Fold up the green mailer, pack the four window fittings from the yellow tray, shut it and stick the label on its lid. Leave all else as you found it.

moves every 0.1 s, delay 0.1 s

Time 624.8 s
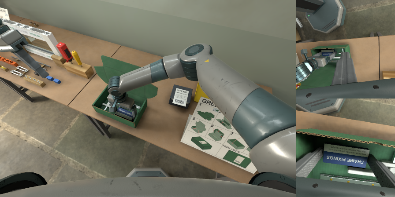C557 R467685343500600500408500539119e543579338 L396604345529595488412531537000e343555277 E500556

R501496499
R501479499
R501458499
R502442499e507463509
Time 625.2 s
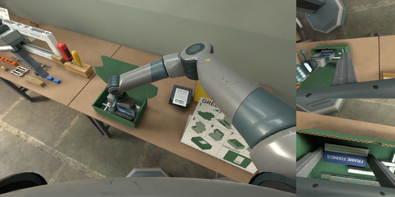C557 R467682343500600500408500539119e543578338 L397604345529595488412531537000e343555277 E500556

R504438498e510459509
R511438495e514456509
R520440491
R532444485
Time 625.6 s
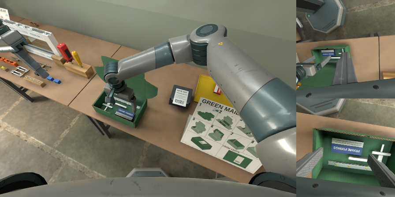C557 R468661342500600500408500539119e547565341 L397604345529595488412531537000e343555277 E500556

R542448481
R548452478
R550453478
R550454478e546464496
